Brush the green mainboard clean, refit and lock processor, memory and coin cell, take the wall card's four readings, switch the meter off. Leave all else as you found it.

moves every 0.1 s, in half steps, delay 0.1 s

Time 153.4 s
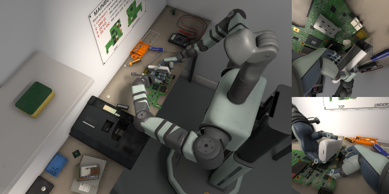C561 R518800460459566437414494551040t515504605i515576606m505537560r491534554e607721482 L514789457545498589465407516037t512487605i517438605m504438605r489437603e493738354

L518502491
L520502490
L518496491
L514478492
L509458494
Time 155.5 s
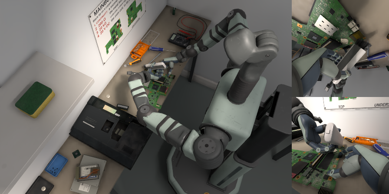C561 R518800460459566437414494551040t515504605i515576606m505537560r491534554e607721482 L509785459542499591452415521037t514487605i517438605m504438605r489438602e496736359

L516504490
L518502491
L518502491
L518502489
L518500489t503475495i500512498r501503499
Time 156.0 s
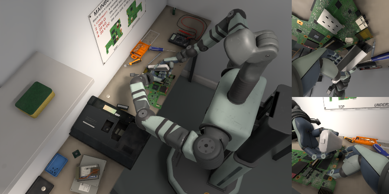C561 R518800460459566437414494551040t515504605i515576606m505537560r491534554e607721482 L513787457542499591452415521037t511488604i517439605m504438605r489437602e494738356

L518496491
L518490491
L514478492
L509464494t501478495i500511497m500507498r500502500
L505458497t500480496i500510498r500501500
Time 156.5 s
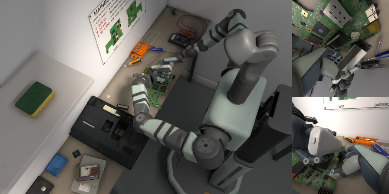C561 R518800460459566437414494551040t515504605i515576606m505537560r491534554e607721482 L518784455542499591452415521037t513487605i517438606m504438605r490438602e492739352

L496464501t500481496m500506498
L464484512t500479496i500511498m500507498r500502500
L436508523t501477495i500512497
L449526518t501476495i500513497m500508498
L481534505t501476494r500503499
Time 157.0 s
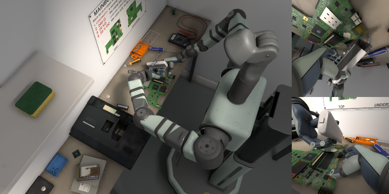C561 R518800460459566437414494551040t515504605i515576606m505537560r491534554e607721482 L509780459542499591452415522037t513487605i518438605m503438605r490437602e493734356

L503532495t501475494
L511522493
L514512492t501474494i499514497
L516504491t501475494
L518502489t503475494i499513497r500503500
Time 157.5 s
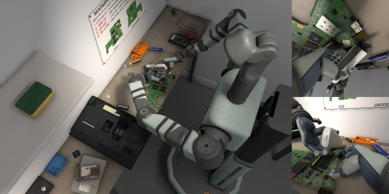C561 R518800460459566437414494551040t515504605i515576606m505537560r491534554e607721482 L510786458542499591452415521037t512487605i518438605m503438605r490437602e495737358

L518502489t503477495i500512498r500502500
L520502490i500511497
L518500491t503478496i500511498
L518496489t504479496i499510498m500507498
L516490490
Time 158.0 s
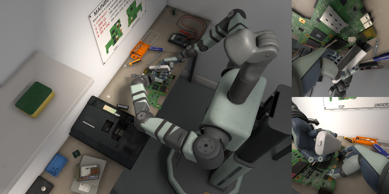C561 R518800460459566437414494551040t515504605i515576606m505537560r491534554e607721482 L515787456542499591452415521037t512487605i518438605m503438605r490437602e493739354

L514478492t502479496
L511466495t501478495i500512497
L505458497t501476495i500513497m500508498r500503500
L497462497
L477474498t501474494i500514497
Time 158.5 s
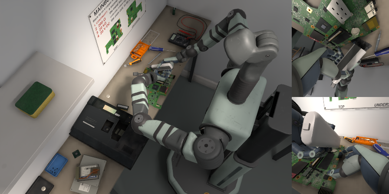C561 R518800460459566437414494551040t515504605i515576606m505537560r491534554e607721482 L518779455542499591452415521037t514487605i518438605m503438605r489438602e491738351

L455492495r500503499
L443506495t500475494
L445516496
L466526497
L489534497
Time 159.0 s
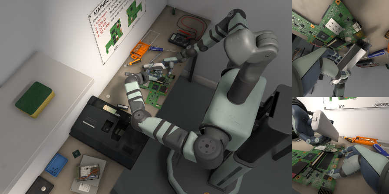C561 R518800460459566437414494551040t515504605i515576606m505537560r491534554e607721482 L506780454542499591452415522037t514487605i518438605m503438605r489438602e490734352

L505534495
L511522495
L514512492t500476494i499513497r500502500
L514504490
L511500493t502477495i499512497
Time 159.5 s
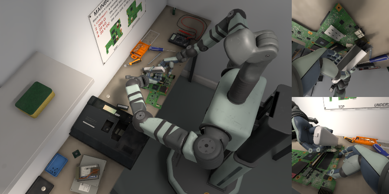C561 R518800460459566437414494551040t515504605i515576606m505537560r491534554e607721482 L507786454542499591452415521037t512487605i518438605m503438605r489437602e492737353

Lm501508498
L501498498499500498500
hold
hold
L507500496
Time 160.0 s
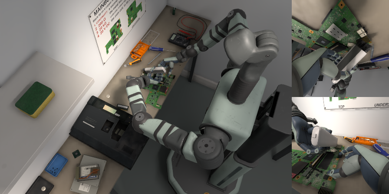C561 R518800460459566437414494551040t515504605i515576606m505537560r491534554e607721482 L508786453542499591451415522037t512487605i517438605m504438605r489437602e491738352

L512500493
L516500491
L518498491
L518498491t503476494e500514492
L516496490
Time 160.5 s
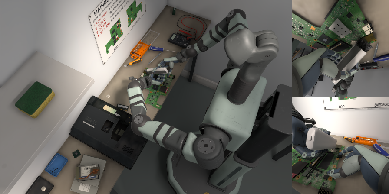C561 R518800460459566437414494551040t515504605i515576606m505537560r491534554e607721482 L512786452542499591451415522037t513487605i517438605m504438605r489437603e490739350

L512482493t502474494i500513497m500508497r500503499
L511466495t503472493i500514497m500509497r500504499
L505458497
L496462499t501472493
L466484511t500473493
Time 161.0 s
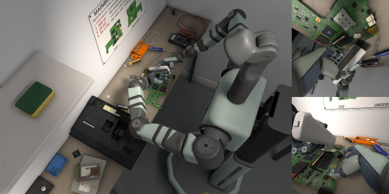C561 R518800460459566437414494551040t515504605i515576606m505537560r491534554e607721482 L514780450542499591451415522037t514487605i517438605m503438605r489438602e488739346

L440506522
L453526517t500474494r501502500
L483534505
L503532495
L509524494t499476494i500513497m500508498
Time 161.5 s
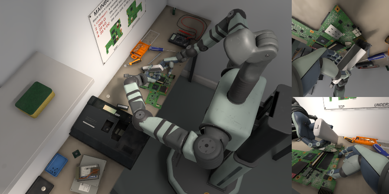C561 R518800460459566437414494551040t515504605i515576606m505537560r491534554e607721482 L505784454542499591451415522037t514487605i518438605m503438605r490438602e492736353

L512512493
L516504490t500477495m500507498
L518500489t502477495i499512498
L518498491i499511498
L516498491
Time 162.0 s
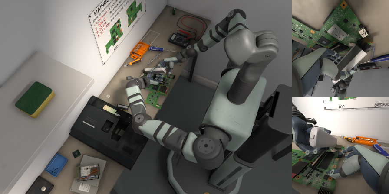C561 R518800460459566437414494551040t515504605i515576606m505537560r491534554e607721482 L509786452542499591451415521037t512487605i518438605m503438605r490437603e491739351

L516498491
L516500491t503479496
L516496491t502479496
L514480492
L511466493
